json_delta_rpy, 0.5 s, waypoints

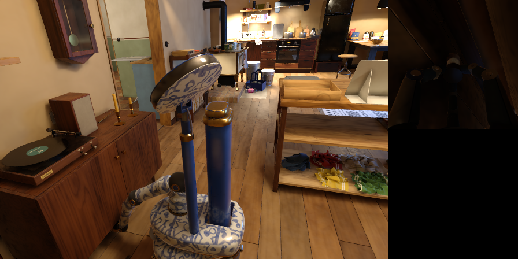R 753 -7 44, 96 -2 -28, 12 -87 47, 33, tips 0 -24 146, 20 12 145, -23 12 147. Base. Camera -333 922 1332, 27 -87 -42, -96 -27 -6

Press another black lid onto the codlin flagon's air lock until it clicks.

{"arm": {"position": {"x": -1.7, "y": -0.6, "z": -2.1}, "grip": 0.13, "thumb": {"thumb_x": 0.0, "thumb_y": 15.7, "thumb_z": -6.9}, "index": {"index_x": -18.4, "index_y": -11.5, "index_z": -10.0}, "middle": {"middle_x": 20.6, "middle_y": -10.5, "middle_z": -10.0}}, "base": {"forward": 0.2, "left": 0.0, "turn_left": 0.0}}
